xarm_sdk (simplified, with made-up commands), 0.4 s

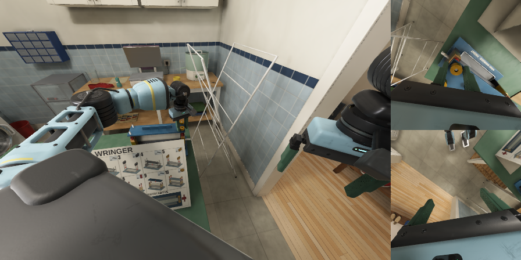R 346 -116 1193, 0 0 -100, 0 100 0, 110. L 560 350 1000, -1 1 -100, -86 51 1, 35. Base. Head 27 40. Camera 106 39 1440, 68 35 -64, 45 -89 0
right.set_servo_cartesian([346.3, -115.8, 1192.9, 180.0, 0.0, 179.9])
right.set_gripper_position(850)
left.set_servo_cartesian([560.2, 349.6, 999.8, 179.3, 0.3, -120.9])
left.set_gripper_position(272)
base.move(0.0, 0.0, 0.0)
head.move(27.0, 39.9)

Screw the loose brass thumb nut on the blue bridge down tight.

right.set_servo_cartesian([346.1, -116.1, 1192.8, 180.0, 0.0, 179.9])
left.set_servo_cartesian([560.2, 349.7, 1000.4, 179.6, 0.7, -72.3])
base.move(0.0, 0.1, 0.0)
